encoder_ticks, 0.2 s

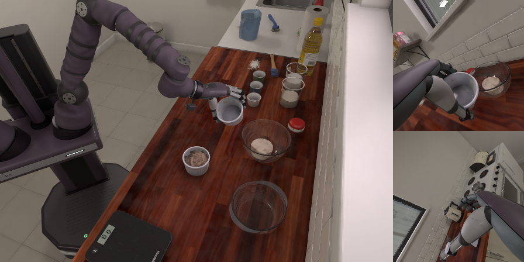R joints 2 -30 22 132 80 11 7, 436 -23 392, 39 92 -5, 90 -40 -18, 114, tips 15 -24 137, 21 109 141, 4 109 141, -13 110 136, -28 111 118. L joints 70 6 32 99 83 -41 -76, 435 704 154, 17 40 -90, -12 -90 -42, 91, tips 15 9 141, 21 -97 141, 4 -98 141, -13 -93 136, -28 -98 121. Torso joints 514. Camera 1065 332 837, -64 24 -73, 40 91 -5
2075,1711,2302,3552,2957,2178,2123,114,15,-24,137,21,109,141,4,109,141,-13,110,136,-28,111,118,2841,2112,2417,3178,2995,1584,1186,91,15,9,141,21,-97,141,4,-98,141,-13,-93,136,-28,-98,121,514

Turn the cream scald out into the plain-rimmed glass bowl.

2075,1710,2302,3552,2957,2178,2123,114,15,-24,137,21,109,141,4,109,141,-13,110,136,-28,111,118,2845,2089,2414,3216,3063,1567,1288,75,15,-13,144,20,-79,141,4,-89,140,-12,-91,136,-28,-98,121,514
